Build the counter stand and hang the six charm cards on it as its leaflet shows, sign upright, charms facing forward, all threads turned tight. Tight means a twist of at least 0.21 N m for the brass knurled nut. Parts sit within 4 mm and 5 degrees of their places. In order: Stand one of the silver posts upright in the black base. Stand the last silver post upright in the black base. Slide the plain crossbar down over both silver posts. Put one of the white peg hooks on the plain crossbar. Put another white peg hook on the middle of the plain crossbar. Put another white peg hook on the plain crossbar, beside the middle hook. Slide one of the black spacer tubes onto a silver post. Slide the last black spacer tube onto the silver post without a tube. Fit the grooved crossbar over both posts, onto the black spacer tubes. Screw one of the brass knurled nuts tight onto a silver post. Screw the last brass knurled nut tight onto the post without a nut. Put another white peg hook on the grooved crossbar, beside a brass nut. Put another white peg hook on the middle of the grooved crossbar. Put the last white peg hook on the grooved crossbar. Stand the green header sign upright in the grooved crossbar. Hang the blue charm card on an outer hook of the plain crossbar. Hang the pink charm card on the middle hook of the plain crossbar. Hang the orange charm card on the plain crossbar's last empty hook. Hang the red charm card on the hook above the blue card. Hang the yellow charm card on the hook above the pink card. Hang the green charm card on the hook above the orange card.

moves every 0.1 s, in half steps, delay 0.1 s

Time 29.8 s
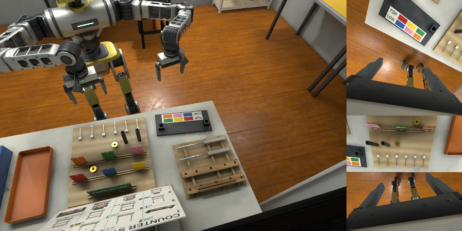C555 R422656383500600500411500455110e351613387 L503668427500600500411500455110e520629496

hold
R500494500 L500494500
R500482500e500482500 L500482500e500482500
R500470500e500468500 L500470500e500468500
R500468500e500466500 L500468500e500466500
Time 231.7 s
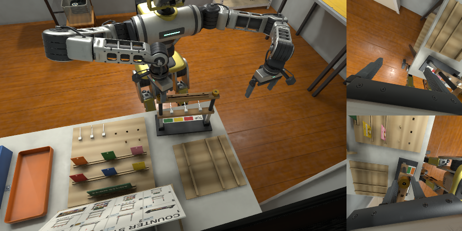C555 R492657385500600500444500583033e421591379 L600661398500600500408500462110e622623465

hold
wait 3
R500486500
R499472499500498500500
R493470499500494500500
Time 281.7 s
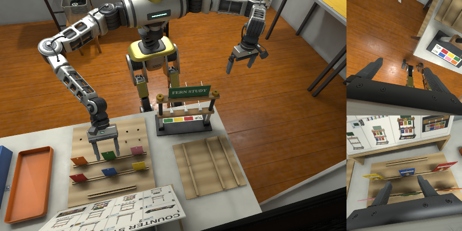C555 R439695333515573433403498475068e384629419 L585661433500600500408500462110e607623500

R496512483494506495500
hold
hold
hold
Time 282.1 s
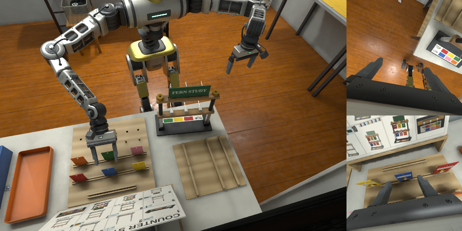C555 R438697329515569430402500479068e386631418 L585661433500600500408500462110e607623500

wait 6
R500500497
hold
R500500500
hold
R500500500
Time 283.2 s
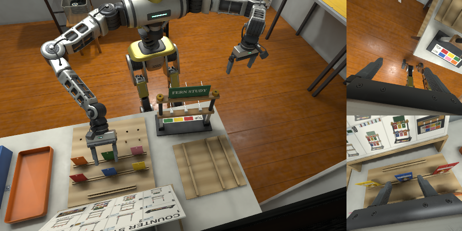C555 R438697329515569430402500479068e386631418 L585661433500600500408500462110e607623500

R501508493
R504516484
R506524476
R506526473499502499500
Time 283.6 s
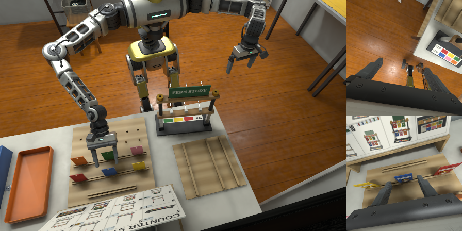C555 R439699327515569430402500479068e388632417 L585661433500600500408500462110e607623500

R506524476
R505518480
R502510489
R500504497
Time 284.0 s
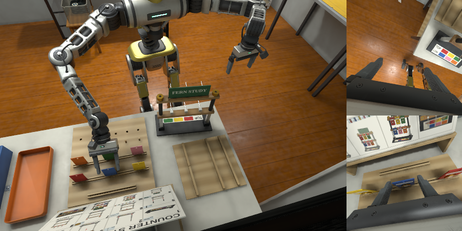C555 R440704322515569429402500480068e393635414 L585661433500600500408500462110e607623500

hold
R499500501500500500479
R500500500
hold
hold
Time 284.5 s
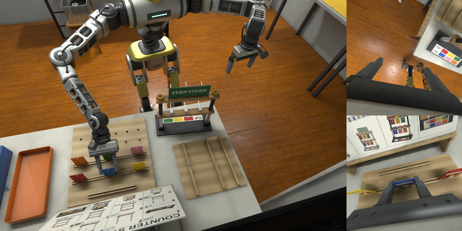C555 R440704322515569429402500480051e393635414 L585661433500600500408500462110e607623500

hold
R500500500500500500494
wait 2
R500486500
R501470501
R509456505
R518448513
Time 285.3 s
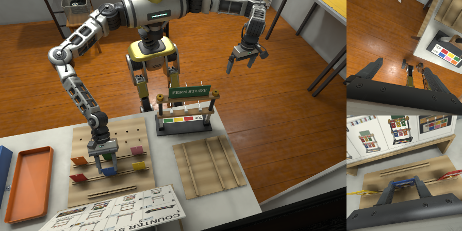C555 R440701322515569429402500480051e392634414 L585661433500600500408500462110e607623500

R531434526
R543422536501502501500e486466506
R549416545e490464505
R547416549
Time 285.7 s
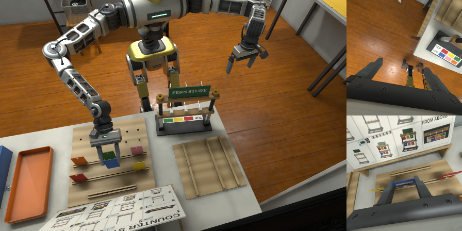C555 R446687327515569429402500480051e390629415 L585661433500600500408500462110e607623500

R548418552501502499500
R548422555
R548422557501502501500
R549424562
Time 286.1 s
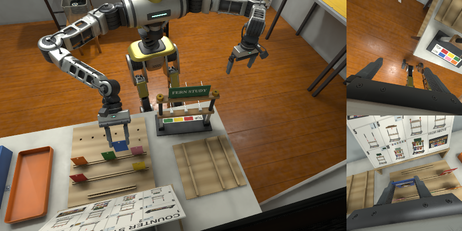C555 R456669338514569429402501481051e388623416 L585661433500600500408500462110e607623500

R550426564e517470491
R550430564501502499500e521466489
R550434567e528462487
R553436570e532464486
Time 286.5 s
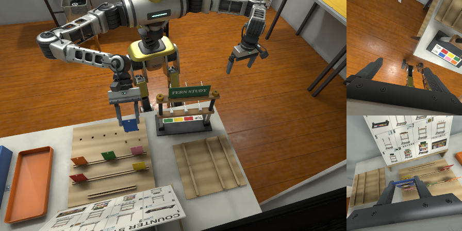C555 R467653352513570430402500483051e392617414 L585661433500600500408500462110e607622500

R553438573501500501500
R553444576501502501500
R554450577503502500500
R557456580503502500500
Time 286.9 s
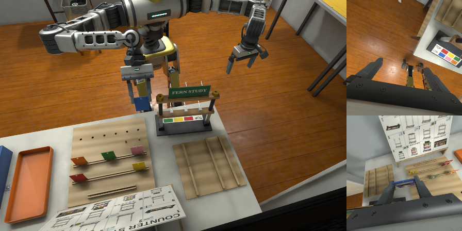C555 R478640368512570430401500483051e400609411 L585661433500600500408500462110e607622500

R560464582
R562474584501502501500e577458490
R565486584e586458495
R567500583e591450505
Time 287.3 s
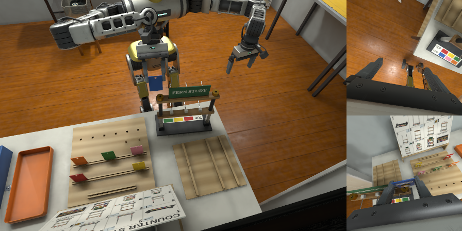C555 R491632386511571431401500485051e415601408 L585661433500600500408500462110e607622500

R570518580503502500500e593446514
R568534573e594456519
R568552562e597486513
R565566554501502499500e597512507
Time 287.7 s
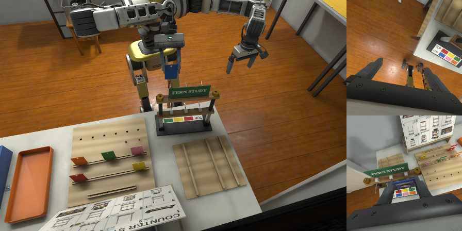C555 R505635403509572431401500486051e435591410 L585661433500600500408500462110e607623500

R561578543e592532506
R558584531e582540508
R553592522501500501500e572546507
R549596515e568554508
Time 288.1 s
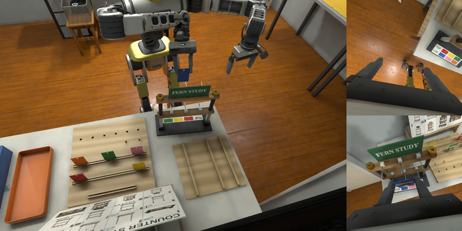C555 R519651412509572431401500488051e455596412 L585661433500600500408500462110e607623500

R546598506e560558509
R543598501501500499500e549556509
R541598494e543566509
R536594490e530570506
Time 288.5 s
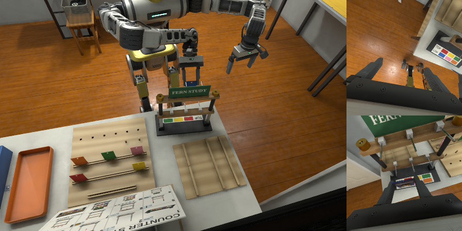C555 R529672414508573432401500488051e468608414 L585661433500600500408500462110e607622500

R526572486
R516546488
R507520493
hold
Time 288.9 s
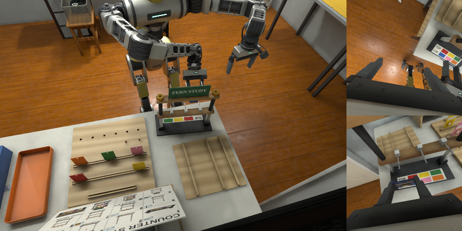C555 R535688412508573432401500488051e474619415 L585661433500600500408500462110e607623500

R500500500
hold
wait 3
R501494493
R505488486
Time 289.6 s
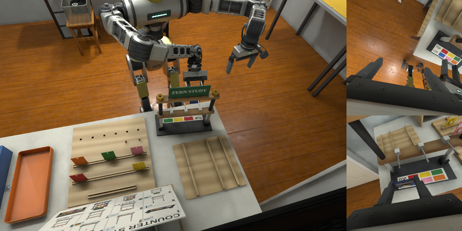C555 R535689411508573432401500488051e474620415 L585661433500600500408500462110e607623500

R506488478
R506490476
R504496471
R504502471
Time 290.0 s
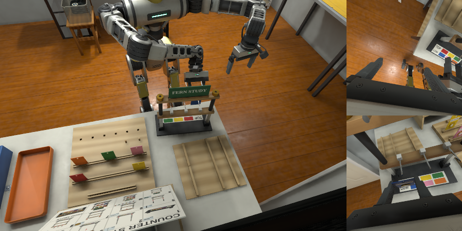C555 R536686407508573432401500488051e472619414 L585661433500600500408500462110e607623500

R503504473
R503504473
R503504473
R502504477
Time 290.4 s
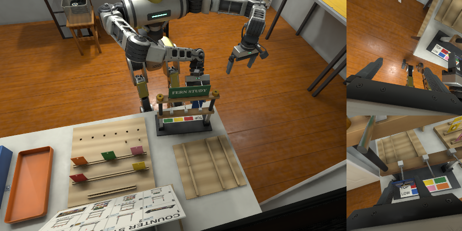C555 R537687401508573432401500488051e471619413 L585661433500600500408500462110e607623500

R501506487
R501508496
hold
hold
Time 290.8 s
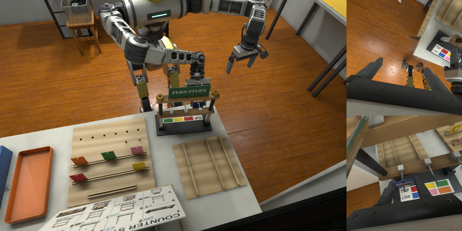C555 R537688398508573432401500488051e470620413 L585661433500600500408500462110e607623500

R501500501503500500500
hold
R500500500500500500500
hold
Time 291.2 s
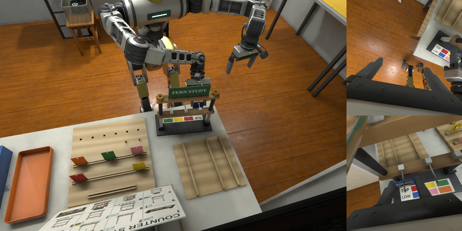C555 R538688398508574433401500488051e470621413 L585661433500600500408500462110e607623500

hold
R500500500500500500510
R500500500500500500507
hold
